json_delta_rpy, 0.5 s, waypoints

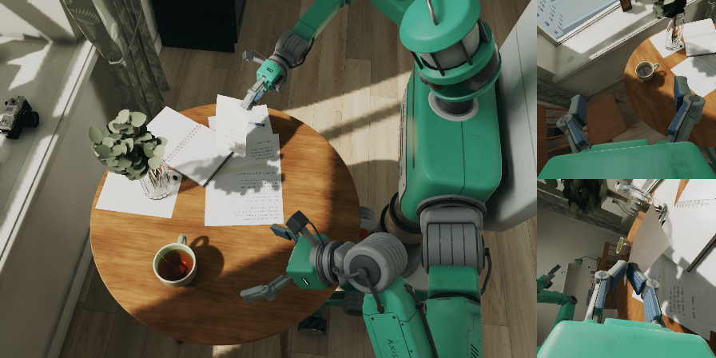R 505 -113 162, 45 87 -21, 4 -26 -97, 2. L 379 401 388, 81 -10 -57, -21 -97 -12, 116. Base. Camera 316 710 1184, 8 -51 -86, -99 -16 0

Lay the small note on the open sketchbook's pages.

{"right": {"position": {"x": 97.6, "y": 56.0, "z": -9.9}, "rotation": {"roll": 10.2, "pitch": 4.7, "yaw": -18.4}, "grip": 0.00}, "left": {"position": {"x": 0.3, "y": 0.8, "z": -0.4}, "rotation": {"roll": 0.1, "pitch": 0.0, "yaw": 0.0}}, "base": {"forward": -0.1, "left": 0.1, "turn_left": 0.0}}
